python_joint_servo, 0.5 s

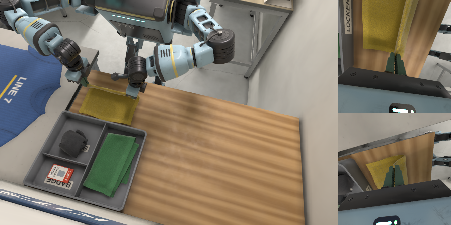R joints 136 36 -102 112 99 -82 -15, 467 -135 887, 0 1 -100, -100 2 0, 4. L joints 144 34 -112 111 -72 65 -20, 470 104 885, -1 -19 -98, -100 1 1, 4. Torso joints 335. Base. Camera 933 344 1698, -46 -7 -89, -24 97 5
right.servo_j([2.373, 0.623, -1.776, 1.953, 1.734, -1.435, -0.256])
right.gripper.move(0.004)
left.servo_j([2.505, 0.600, -1.959, 1.941, -1.260, 1.131, -0.357])
left.gripper.move(0.004)
torso.move(0.335)
base.move(0.000, 0.000, 0.000)

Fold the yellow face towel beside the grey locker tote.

right.servo_j([2.273, 0.547, -1.799, 1.705, 1.665, -1.402, -0.417])
right.gripper.move(0.000)
left.servo_j([2.379, 0.516, -1.962, 1.682, -1.277, 1.126, -0.522])
left.gripper.move(0.000)
